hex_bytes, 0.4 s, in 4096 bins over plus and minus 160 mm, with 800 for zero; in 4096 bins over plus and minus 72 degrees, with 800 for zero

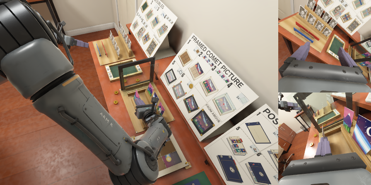R -8 734 527, -38 30 87, 92 26 30, 0. L -355 635 900, 76 53 37, 60 -34 -73, 94. Base. Camera 807, 0 78 62, 100 1 0

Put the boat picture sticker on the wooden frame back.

76E7B94DB75875CA2BFFF800800800800800800000800800800
